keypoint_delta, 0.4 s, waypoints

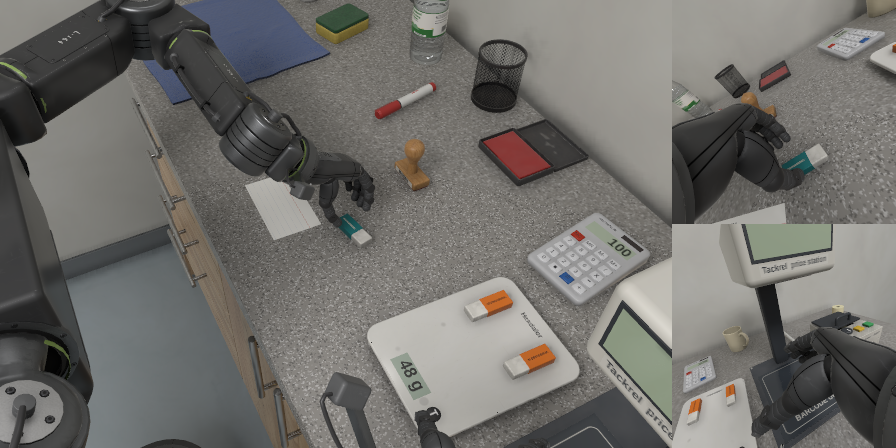R 121 531 243, 30 63 72, 94 -7 -33, 81, tips 13 -10 103, 18 89 104, 3 90 105, -11 90 102, -24 88 86. L 19 685 651, 20 97 -11, -79 10 -60, 36, tips 13 -15 104, 18 -64 105, 3 -63 105, -10 -64 102, -23 -66 92. Camera 725, 0 74 68, 100 0 0

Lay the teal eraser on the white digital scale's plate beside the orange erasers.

R499500500500499501500499501 L507530494494500499501500505i500501500m500501500r500500500l500500500
